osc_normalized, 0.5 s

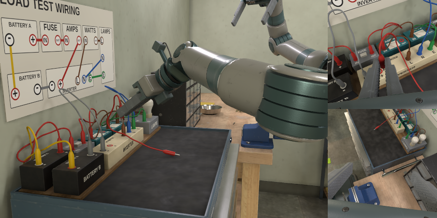R 391 -314 428, 33 55 -76, 86 -51 0, 128. L 708 271 158, 78 -26 -57, -32 -95 0, 11. Base. Camera 362 1097 344, 26 -94 -20, -96 -27 -1

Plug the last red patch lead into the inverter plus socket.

[0.000, 0.000, 0.000, 0.000, 0.000, 0.000, -1.00, 0.146, 0.022, -0.259, -0.020, -0.048, -0.012, 0.99, 0.000, 0.000, 0.000]
